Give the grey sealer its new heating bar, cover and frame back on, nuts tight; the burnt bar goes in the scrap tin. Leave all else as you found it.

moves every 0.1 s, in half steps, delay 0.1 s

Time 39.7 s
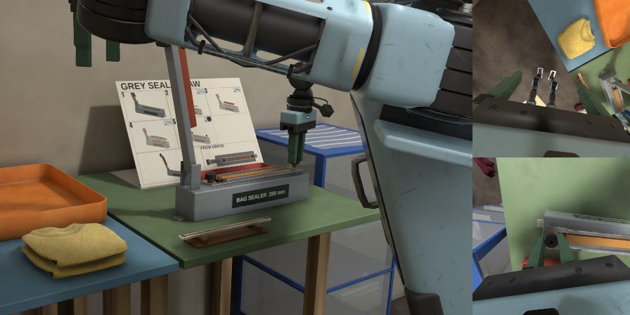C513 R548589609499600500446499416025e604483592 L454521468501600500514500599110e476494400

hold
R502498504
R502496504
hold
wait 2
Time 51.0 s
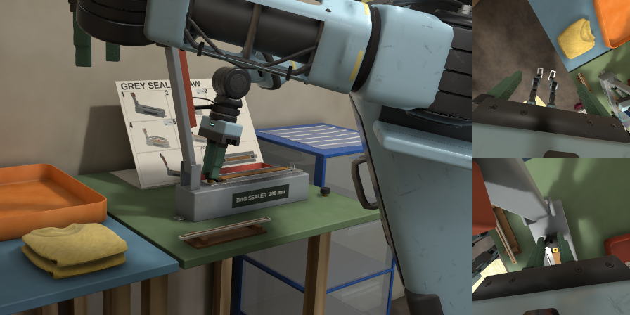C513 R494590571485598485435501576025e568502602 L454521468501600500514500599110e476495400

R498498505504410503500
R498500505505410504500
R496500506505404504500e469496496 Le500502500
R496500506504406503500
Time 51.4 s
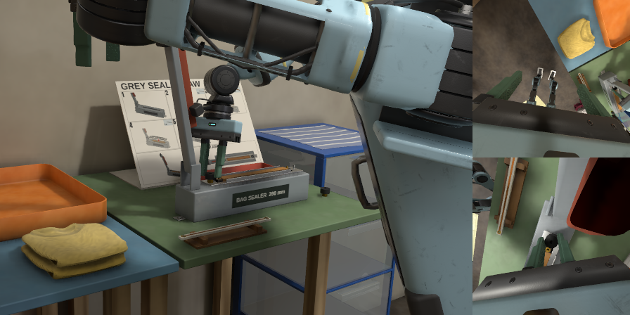C513 R495590571497598479401501516025e562500601 L454520468501600500514500599110e476495400

R494500505502438504500
R494500505502480504510
R494500505504534503508
R496500505503580501500
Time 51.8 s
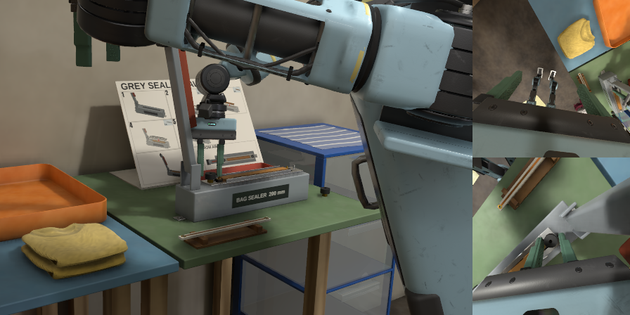C513 R494590571500598479400500500033e560499600 L454521468501600500514500599110e476495400

R501500502500596500500
R502498499497594499500e541520506
R500500500497592499500
R500502500499590498500
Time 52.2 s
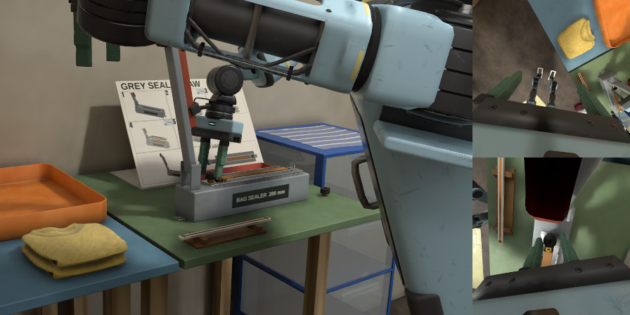C513 R494590572486598484425500566033e568503602 L454521468501600500514500599110e476495400

R500500500499588498500
R500500500499586498500
R502500499499586498500e500502500
R502500499499588498500
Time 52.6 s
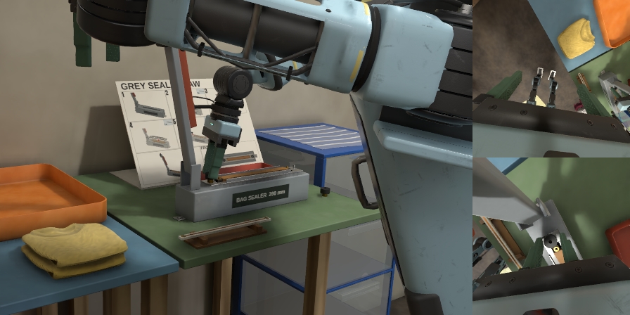C513 R494590572480598496481500598033e569503602 L454521468501600500514500599110e476495400

R500500500499588498500e484498499 Le501500502
R500500500497588499485
R502502499497566499500
R500502500500532500500
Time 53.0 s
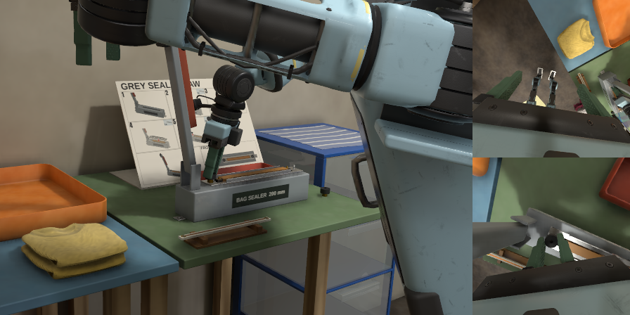C513 R494590572481598508540500592024e565502601 L454521468501600500514500599110e476495400

R499502498500486500500
R499502498500442500500
R500502500501418502500
R498500501501412502500
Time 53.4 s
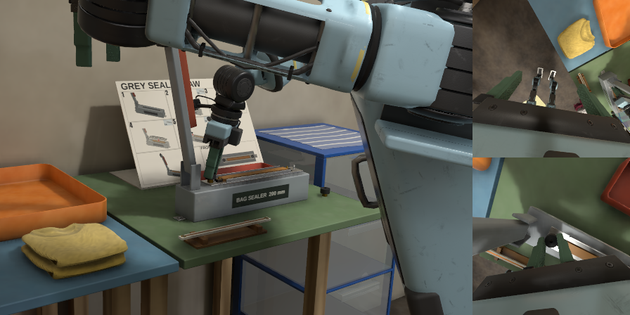C513 R494590572479598502508500600024e568503602 L454521468501600500514500599110e476495400

R498500501501410502500
R498500501501412502500
R499500503501412502500
R497500504502410504500
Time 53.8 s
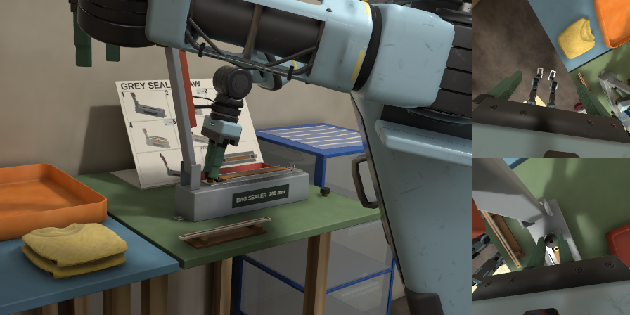C513 R495590571483598488444501583024e569503602 L454521468501600500514500599110e476495400

R497500504502410504500
R497500504502410504500
R496500505504408503500
R496502505504404503500
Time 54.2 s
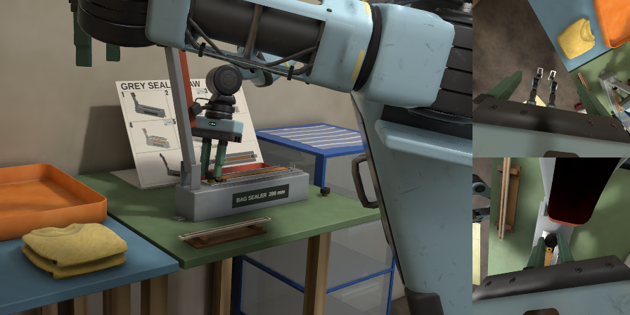C513 R495590571495598479404501529024e563500601 L454521468501600500514500599110e476495400

R496502505502410504500
R494502505502446504500
R494502505502482504500
hold
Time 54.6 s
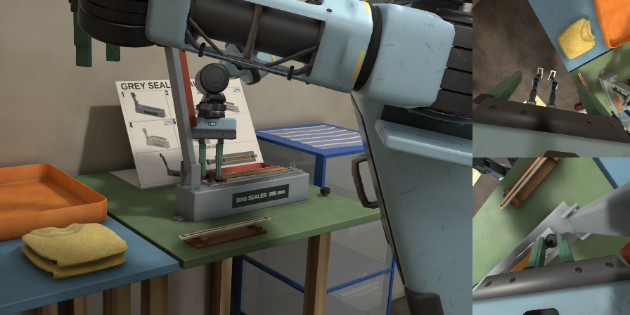C513 R495590571504598478401501487024e557498599 L454521468501600500514500599110e476495400

hold
R494502505502544504510e526512507
R494502505502586504500e545518513
R494500505501600502500e543520510
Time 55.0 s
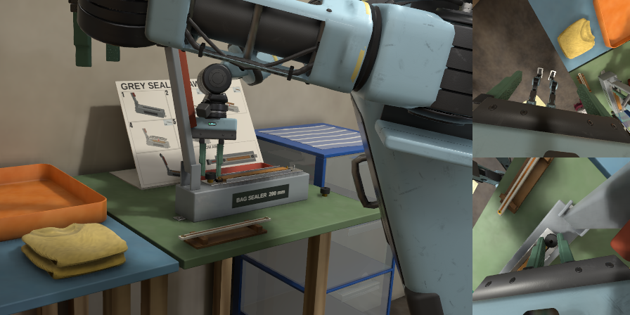C513 R494590572496598479402500518034e562500601 L454521468501600500514500599110e476495400

R498498501500596500500e536516509
R500498500499592498500
R502500499497590499500
R502502499497588499500
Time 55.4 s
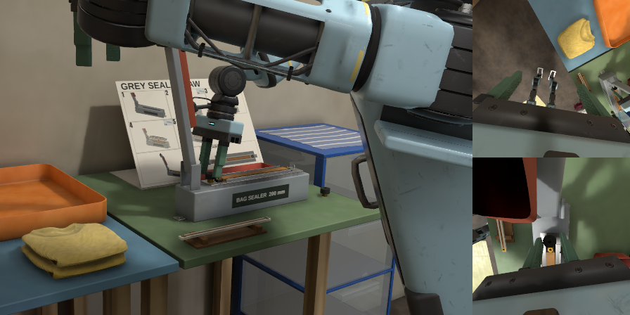C513 R494590572484598487437500577034e569503602 L454521468501600500514500599110e476495400

R500500500499588498500
R500500500499586498500
R499500498499586498500e488496499
R500502500499588498500e483500497 Le501494497
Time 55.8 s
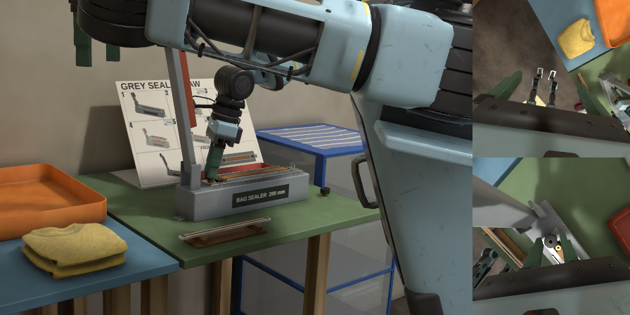C513 R494590571479598499497500600034e568503602 L454521468501600500514500599110e476495400

R500502500499588498485
R502500499500566500500
R502502499500532500500
R501502497497486499500
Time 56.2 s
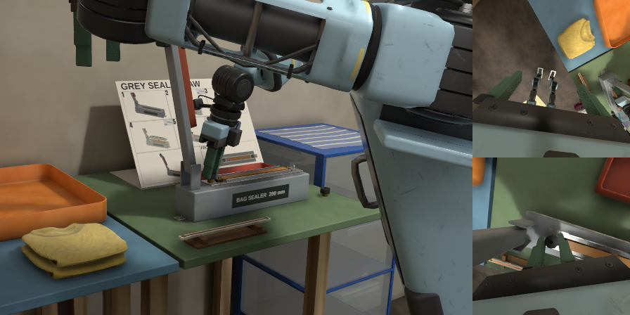C513 R494590572481598510543500590025e564501601 L454521468501600500514500599110e476494400

R501500497498440501500
R502500499500416500500
R502500499500412500500
R501500502501412502500
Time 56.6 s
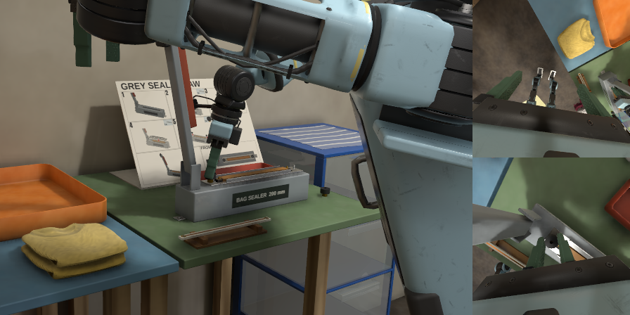C513 R494590571479598498490500600025e569503602 L454521468501600500514500599110e476494400

R501500502501414502500
R501500502501414502500
R500500504503412501500
R500500504504412503500
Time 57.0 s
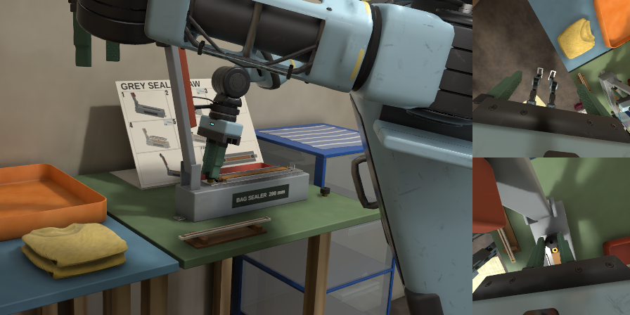C513 R494590571485598484431501572025e568502602 L454521468501600500514500599110e476494400

R498500505504412503500
R498500505504408503500
R496500506505402504500e466494495
R496500506505412504500
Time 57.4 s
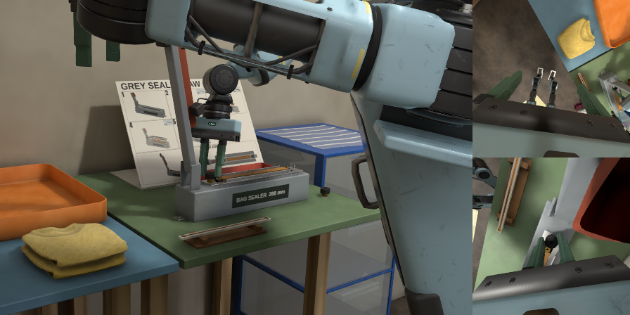C513 R495590571499598478401501511025e561500600 L454520468501600500514500599110e476495400

R495500507502448504500
R493500508502496504510
R493500508501550502508
R495500507501588502500
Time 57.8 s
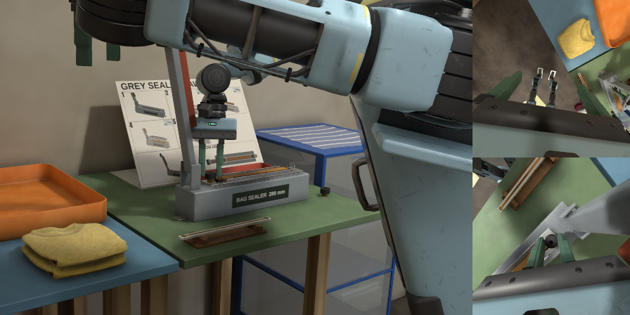C513 R494590571499598479400500505033e560500600 L454520468501600500514500599110e476495400

R501500502500598500500
R500500500500596500500
R499500498499592498500e530518505 Le502500499
R499500498499588498500
